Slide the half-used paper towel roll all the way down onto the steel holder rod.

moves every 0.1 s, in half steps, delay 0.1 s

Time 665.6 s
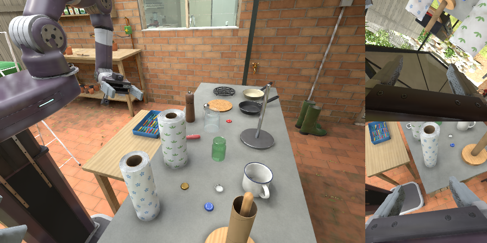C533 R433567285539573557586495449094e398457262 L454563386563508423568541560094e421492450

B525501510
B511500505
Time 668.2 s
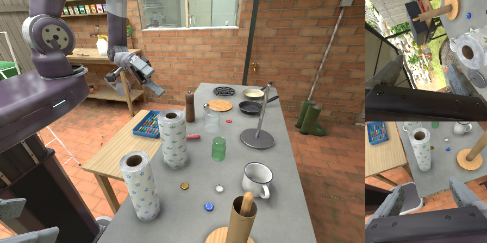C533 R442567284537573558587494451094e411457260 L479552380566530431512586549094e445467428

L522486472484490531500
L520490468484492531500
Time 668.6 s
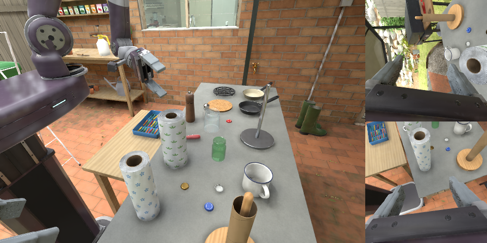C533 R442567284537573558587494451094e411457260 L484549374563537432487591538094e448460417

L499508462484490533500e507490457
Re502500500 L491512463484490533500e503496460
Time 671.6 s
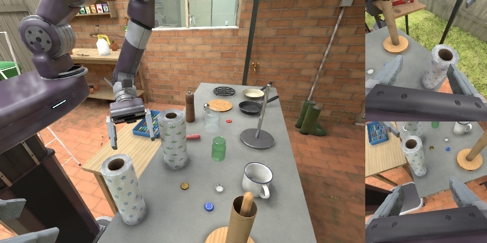C533 R442567284537573558587494451094e411457259 L463578342524550417404500473094e475486393

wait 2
L486500495500502500500
L471506486500504500500
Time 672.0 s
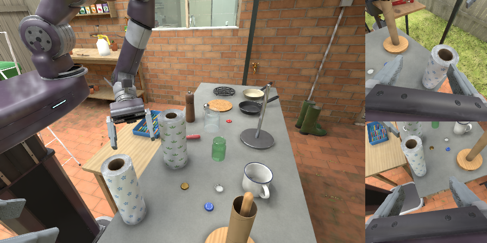C533 R442567284537573558587494451094e411457259 L462578341523550417404500473094e475486393

L462520469500512500500
L460536451500520500500
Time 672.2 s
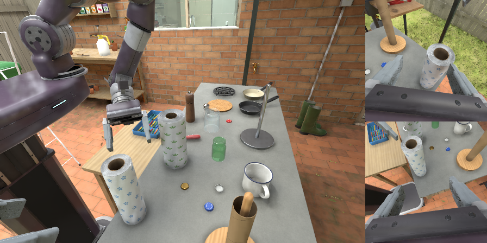C533 R442567284537573558587494451094e411457259 L459579339521550416403500475094e475488392

L471546438500518500500
L485548437500512500500
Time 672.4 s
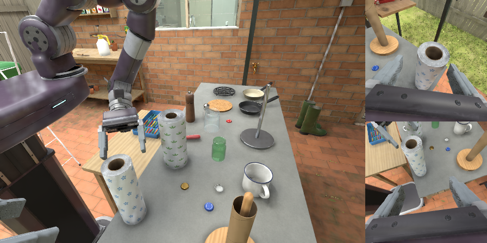C533 R442567284537573558587494451094e411457259 L455584334515550415401500483094e476492384

L494542446
L499532458
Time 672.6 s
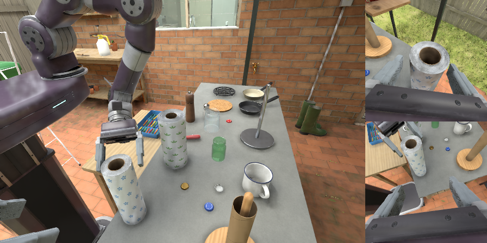C533 R442567284537573558587494451094e411457259 L455589327512550414401500486094e477497374

L500524470500500500500
L501518480
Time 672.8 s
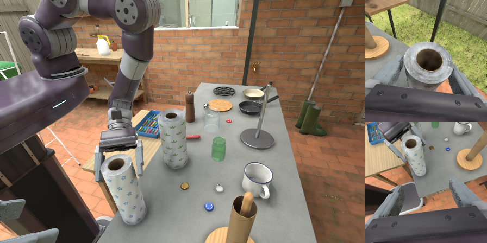C533 R442567284537573558587494451094e411457259 L455593323512550414401500487094e476501366

L499508490
L500502498
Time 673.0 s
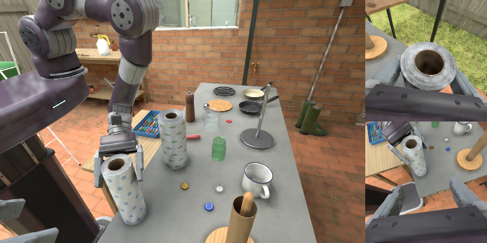C533 R442567284537573558587494451094e411457259 L455594321511550414401500487094e475503362

hold
L498498502500500500497
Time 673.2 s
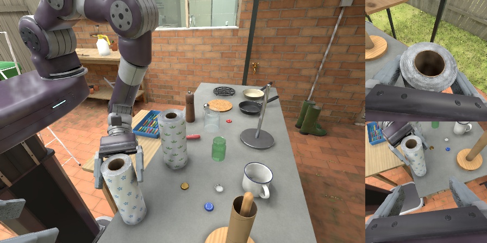C533 R442567284537573558587494451094e411457259 L455595321512550414401500487094e475503361

hold
L498498502500500500497
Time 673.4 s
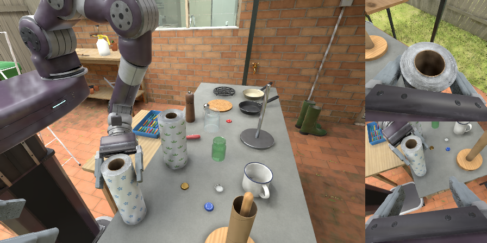C533 R442567284537573558587494451094e411457259 L455595321512550414401500487091e475503361

hold
L498498500500500500497
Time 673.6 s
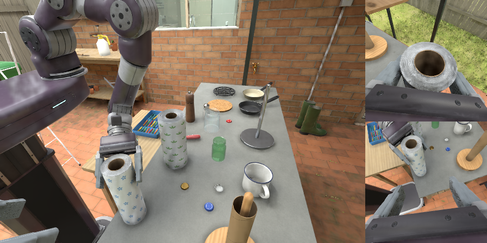C533 R442567284537573558587494451094e411457259 L455595321512550414401500487088e475503361

hold
L498500502498500500497
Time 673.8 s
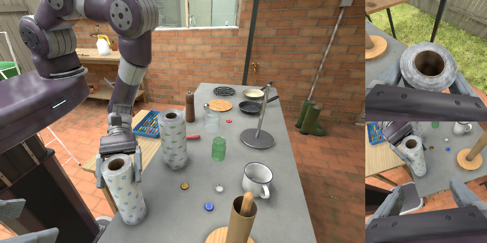C533 R442567284537573558587494451094e411457259 L455594321512550414401500487085e475503361

hold
L498498502500500500497
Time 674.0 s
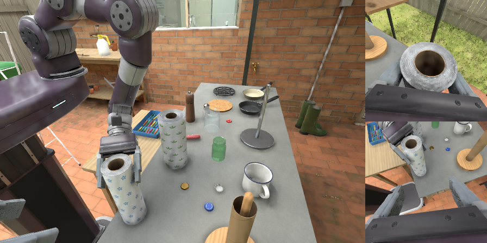C533 R442567284537573558587494451094e411457259 L455595321512550414401500487082e475503361

hold
L500498500500500500497
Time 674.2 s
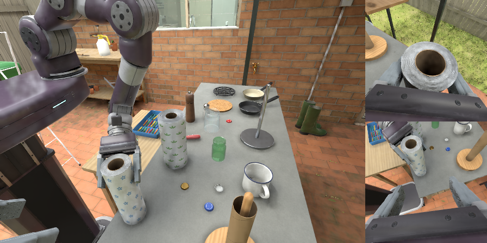C533 R442567284537573558587494451094e411457259 L455595321512550414401500487080e475503362

hold
L498498502500500498497
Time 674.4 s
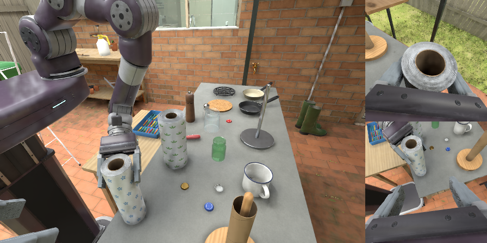C533 R442567284537573558587494451094e411457259 L455595321511550414401500487079e475503361

L498498502500500498497
L498498502500500500497
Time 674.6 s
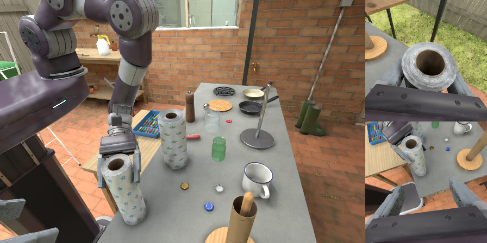C533 R442567284537573558587494451094e411457259 L455595321512550414401500487078e475503361

L498500502500500500497
L498498502500500500497
L498496502500500500497
